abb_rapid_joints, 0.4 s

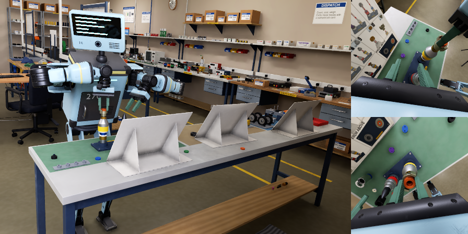R joints 122 32 -82 118 -79 97 112, 397 -103 1051, 1 0 -100, -42 -91 -1, 29. L joints 106 41 -74 118 -91 60 2, 462 30 1054, 18 -65 -73, -96 -27 1, 44. Torso joints 434. Base. Camera 1871 -722 1438, -77 59 -25, 59 81 9
T_ROB_R: MoveAbsJ [121.6,32.5,-82.5,118.1,-79.1,96.9,111.8], vmax, fine, tool0;
T_ROB_R: g_MoveTo 28.7;
T_ROB_L: MoveAbsJ [105.9,41.4,-74.1,118.1,-91.1,59.5,2.1], vmax, fine, tool0;
T_ROB_L: g_MoveTo 44.4;
Set_torso [434.4];
Set_base [0.0,0.0,0.0];

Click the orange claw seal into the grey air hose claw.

T_ROB_R: MoveAbsJ [122.8,32.5,-83.2,118.0,-78.0,96.4,111.8], vmax, fine, tool0;
T_ROB_R: g_MoveTo 0.0;
T_ROB_L: MoveAbsJ [106.0,41.4,-74.0,118.2,-91.2,59.6,2.3], vmax, fine, tool0;
Set_base [-0.1,-0.1,0.0];
